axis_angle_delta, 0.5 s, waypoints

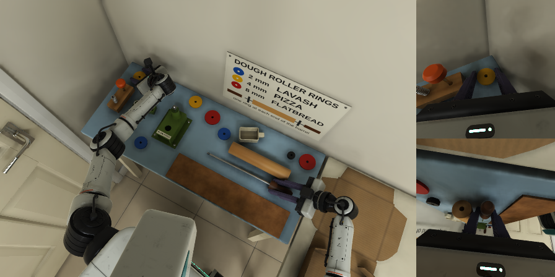R 520 -62 19, -13 78 -61, -99 -17 0, 33. L 558 657 17, 9 77 -63, 99 -12 1, 55. Base. Camera 189 -10 1130, 28 22 -94, 62 -78 0

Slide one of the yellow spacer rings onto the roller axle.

right position: 0.0 -0.5 6.3; rotation: 0.88 0.16 -0.44 2.5; gripper: 0.0
left position: -0.2 -5.3 7.7; rotation: -0.67 -0.52 -0.54 8.4; gripper: 4.5
base: 0.0 0.0 0.0
